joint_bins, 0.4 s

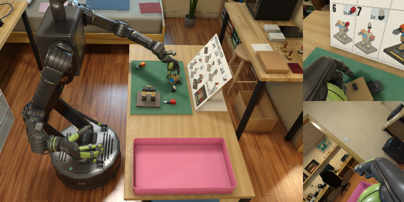R joints -31 11 81 114 115 -57 23, 219 -539 1097, 87 49 4, 49 -87 10, 96, tips 15 -12 123, 21 106 124, 4 106 125, -13 107 122, -28 104 102. L joints 53 23 -63 75 26 -71 104, 624 124 854, 17 -39 -90, -69 -70 18, 51, tips 15 -1 124, 15 -92 125, 6 -43 75, -10 -40 66, -21 -39 59. Torso joints 466. Base. Camera 383 -1183 1963, 6 69 -72, 100 -4 4

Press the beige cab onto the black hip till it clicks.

128 128 128 128 128 128 128 255 128 128 128 128 128 128 128 128 128 128 128 128 128 128 128 125 125 127 122 125 133 128 87 128 116 128 128 141 128 128 128 126 128 128 126 128 128 127 128 128 128 128
